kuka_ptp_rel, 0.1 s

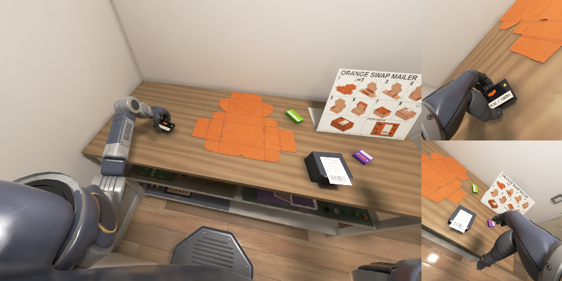R joints 95 74 -43 99 82 -101 -7, 354 -493 302, 0 0 -100, 100 0 0, 96, tips 15 -12 123, 21 106 124, 4 106 125, -13 107 122, -28 104 102. L joints 49 42 -38 72 42 -71 -27, 587 363 38, 3 -1 -100, -97 26 -3, 53, tips 16 -11 124, 21 -79 125, 4 -80 125, -13 -80 122, -28 -75 109. Torso joints 560. Base. Head 12 53. Camera 105 14 613, 59 12 -80, 20 -98 0

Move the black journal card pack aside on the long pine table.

R: PTP_REL {A1 0.12, A2 -0.29, A3 -0.14, A4 0.16, A5 -0.15, A6 0.11, A7 -0.11}
L: PTP_REL {A1 0.60, A2 2.50, A3 -0.27, A4 -4.62, A5 2.62, A6 1.33, A7 -2.90}
L: GRIP(38.6)
SET_torso({t1 1.7})
